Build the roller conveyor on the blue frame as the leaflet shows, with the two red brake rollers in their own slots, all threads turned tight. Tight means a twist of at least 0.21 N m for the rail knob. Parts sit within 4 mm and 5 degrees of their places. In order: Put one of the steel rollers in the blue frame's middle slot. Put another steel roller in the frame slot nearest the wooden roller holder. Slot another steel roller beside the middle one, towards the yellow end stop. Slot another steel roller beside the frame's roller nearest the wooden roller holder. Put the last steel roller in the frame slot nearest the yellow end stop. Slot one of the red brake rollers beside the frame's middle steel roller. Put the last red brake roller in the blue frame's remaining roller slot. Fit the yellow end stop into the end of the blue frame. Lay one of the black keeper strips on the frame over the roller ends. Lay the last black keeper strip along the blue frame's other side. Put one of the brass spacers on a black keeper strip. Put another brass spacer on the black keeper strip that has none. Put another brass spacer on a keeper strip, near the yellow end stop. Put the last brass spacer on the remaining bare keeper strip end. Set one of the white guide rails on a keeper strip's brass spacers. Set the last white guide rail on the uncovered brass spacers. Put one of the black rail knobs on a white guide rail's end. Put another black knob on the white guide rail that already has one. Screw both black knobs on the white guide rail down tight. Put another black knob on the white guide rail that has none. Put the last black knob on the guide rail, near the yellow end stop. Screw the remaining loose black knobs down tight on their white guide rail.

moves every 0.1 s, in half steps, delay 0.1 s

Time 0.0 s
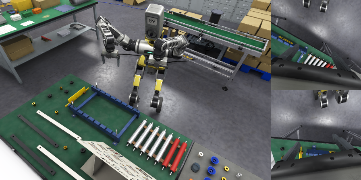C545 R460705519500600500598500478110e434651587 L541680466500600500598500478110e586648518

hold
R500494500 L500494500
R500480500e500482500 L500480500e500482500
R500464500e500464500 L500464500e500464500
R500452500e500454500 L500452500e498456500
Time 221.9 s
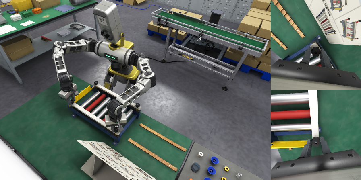C545 R405720431500600500443500418029e378660497 L483720381500600500400500503029e527668438

R500498502502622502500 L502502500500622500500
R500498502502622500500 L502502500500622502500
R500498502500622500500e514480503 L502502500500622502500e506500499
R500498502500622500500 L502502500500620500500
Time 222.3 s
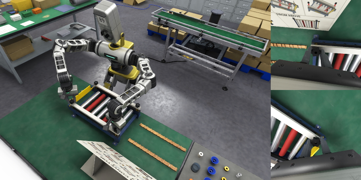C545 R405720431500600500400500494029e380656498 L483720381500600500441500580029e528669438

R500498502500622500500 L502502500500620500500
R500498500500622500500 L502502500500622500500
R500498500500622500500 L502502500500622500500
R500498500500622500500 L502502500500622500500
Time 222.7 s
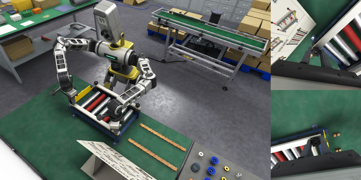C545 R405720431500600500433500574029e383652498 L483720381500600500525500597029e528670438

R500498500500622500500e508490500 L502502500500622500500
R500498500500622500500e500500500 L502502500500622500500
R500498500500622500500e498502500 L502502500500622500500
R500498500500622500500e498502500 L502502500500620500500
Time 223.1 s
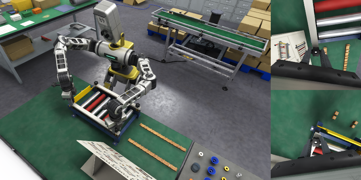C545 R405720431500600500516500599029e384651498 L483720381500600500592500540029e528671438

R500498500500606500513 L500502500500604500513
R500498500500522500500 L500502500500522500500
R500500500500432500500 L500502500500434500500
R500502502502386500500 L500500498500388500500e500490502
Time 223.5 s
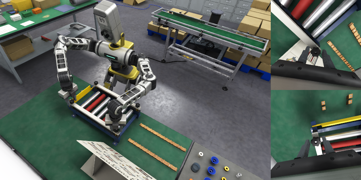C545 R405720431500600500545500590042e384651498 L483720382500600500599500512042e528672438

R500502502502378500500 L500498500500378500500
R500500500500378500500 L500498500500378500500
R500502500500378500500 L500500500500378500500
R500500500500378500500 L498500500500378500500
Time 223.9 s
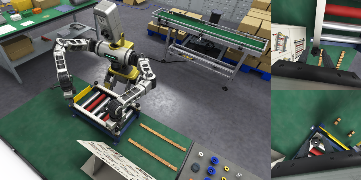C545 R405720431500600500448500586042e380657498 L484720381500600500543500590042e528670438

R500500500500380500500 L500500500500378500500
R500500500500380500500 L500500500500378500500
R500502500502378500500e496512499 L500500500500378500500
R500500500500378500500 L500500500500378500500e498488502
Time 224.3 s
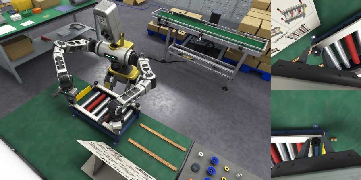C545 R405720431500600500401500513042e378660497 L483720381500600500456500590042e528670438

R500500500500378500500 L500498500500380500500
R500500500500378500500 L500498500500380500500
R500500500502378500500 L500500500500378500500
R500500500502380500500 L500500500500378498500
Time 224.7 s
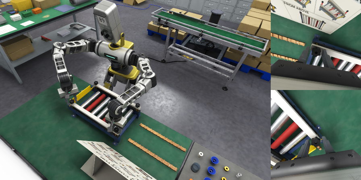C545 R405720431499600500428500431042e377663497 L484720381500600500403500522042e528668438

R500500500500380498500 L500500500500378498500
R498500500500378498500 L500500500500378500500
R500500500500378500500e498506500 L500500500500378500500
R500500500500378500500 L500500500500378500500e497488503
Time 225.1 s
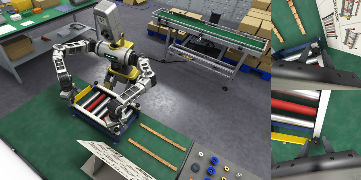C545 R405720431500600500498500400042e376666497 L483720381500600500415500447042e527667438

R500500500500378500500 L500500500500378500500
R500500500500378500500 L500500500500380500500
R500502500500378500500 L500502500502380500500
R500500500500378500500 L500500500502378500500
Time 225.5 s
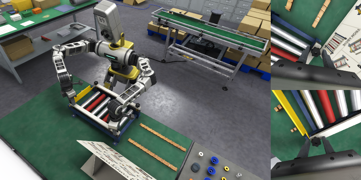C545 R405720431500600500577500436042e375667496 L484720381500600500488500401042e527666439

R500500500500388500500 L498498500500386500500
R500500500500430500500 L500500500500428500500
R500500500500474500500 L500500502500474500500
L500500502500496500500
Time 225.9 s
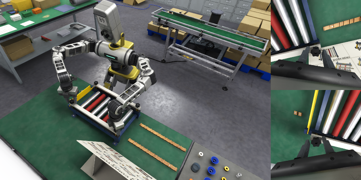C545 R405720431500600499600500496042e374670496 L483720381500600500552501414042e527665439

L500500500
R500500500500508500460 L500500500500508500460
R500500500500550500460 L500500500500550500460
R500500500500594500463e504486501 L500500500500596500469
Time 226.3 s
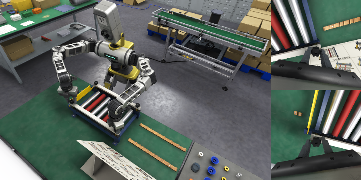C545 R405720431500600500598500482029e374669496 L483720381500600500539500408029e527665439

R498500500500618500500 L500500500500618500500
R498500500500622502500 L500500500500620500500
R498500500500622500500 L500500500500622500500e500502500
R498500500500622500500 L500500500500622500500
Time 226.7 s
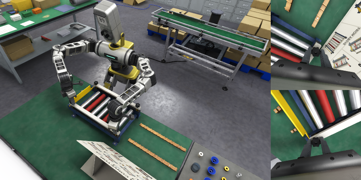C545 R405720431500600500549500413029e375667497 L483720381500600501454500411029e527666439

R498500500502622500500 L500500500500622500500
R498500500500622500500 L500500500500622500500
R498500502500622500500e506484501 L500500500500622500500
R498500502502622500500 L502500500500622502500
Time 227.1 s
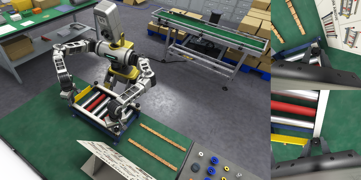C545 R405720431500600500473500404029e376665497 L483720381500600500405501470029e527667438

R498500502500622500500 L502500500500622502500
R498500502500622500500 L502500500500622500500
R498500502502622500500 L502500500500622502500e506498501
R500500502500622500500 L502500500500620502500
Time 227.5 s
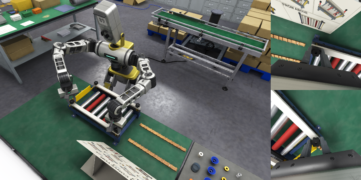C545 R405720431500600500404500472029e377662497 L483720381500600500424500565029e528669438

R500500502500622500500 L502500500500620500500
R500500502500622500500 L502500500500622500500
R500500502500622500500e510480502 L502500500500622500500
R500500502500620500500 L502500500500622500500
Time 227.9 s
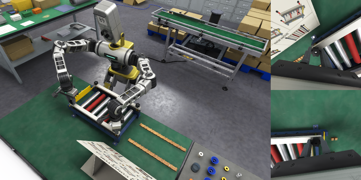C545 R405720431500600500418500558029e379659497 L483720381500600500503500600029e528670438

R500500502500620500500 L502500500500622500500
R500500500500622500500 L502500500500622500500
R500500500500622500500 L502500500500622500500
R500500500500622500500e516478504 L502500500500622500500
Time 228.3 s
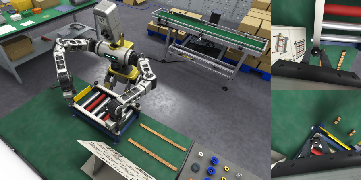C545 R405720431500600500483500599029e380656498 L483720381500600500573500568029e528671438

R500500500500622500500 L500500500500620500500
R500500500500606500513 L500500500500604500513
R500500500500522500500 L500500500500522500500
R500500500500432500500 L500500500500434500500e500492502
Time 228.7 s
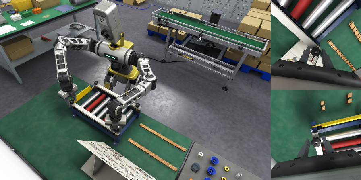C545 R405720431500600500552500585042e383652498 L483720381500600500600500504042e529672438

R500500500500386500500 L500500500500388500500
R500500500500378500500 L500500500500378500500
R500500500500378500500 L500502500500378500500
R500502500500378500500 L500500500500378500500
